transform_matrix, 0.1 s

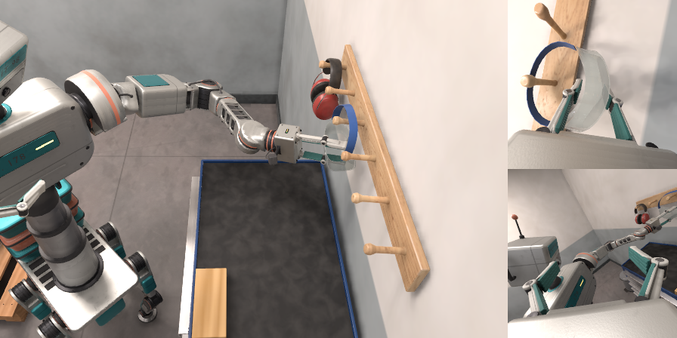R 389 -66 562, -38 92 -8, 89 34 -30, 144. L 715 613 336, 91 38 14, 11 11 -99, 47. Camera 1057 -144 1133, -44 51 -74, 73 68 4
right matrix: 0.248 0.890 -0.382 0.389 0.181 0.345 0.921 -0.066 0.952 -0.298 -0.075 0.562; gripper: 0.144
left matrix: 0.390 0.111 0.914 0.715 -0.919 0.109 0.379 0.613 -0.058 -0.988 0.144 0.336; gripper: 0.047

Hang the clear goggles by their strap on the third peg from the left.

right matrix: 0.249 0.890 -0.383 0.389 0.181 0.345 0.921 -0.066 0.952 -0.298 -0.075 0.562
left matrix: 0.391 0.109 0.914 0.718 -0.919 0.109 0.380 0.617 -0.058 -0.988 0.143 0.321; gripper: 0.038
